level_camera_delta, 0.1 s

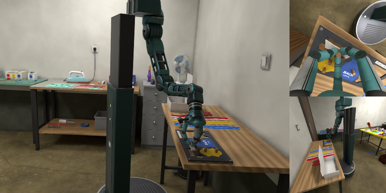R 244 414 991, -2 100 0, -3 0 100, 7, tips 0 -10 152, 12 7 151, -10 6 152. Base. Camera 475, 1 20 98, 100 -5 0

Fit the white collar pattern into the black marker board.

R500516499499500500519t501525484i467482473m533485474 B500500500
